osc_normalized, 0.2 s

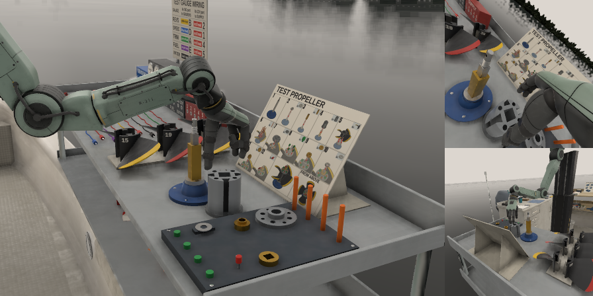R 704 53 1032, 0 0 -100, 81 59 0, 102, tips 19 -4 149, 31 116 150, 8 116 150, -13 48 80. Base. Camera 424 -1087 1466, 22 92 -33, 97 -23 1

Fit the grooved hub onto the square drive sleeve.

[0.004, -0.011, -0.165, -0.002, 0.000, 0.019, -0.77, 0.000, 0.000, 0.000, 0.000, 0.000, 0.000, 0.000, 0.000, 0.000, 0.000, 0.000, 0.000, 0.000, 0.000, 0.000]
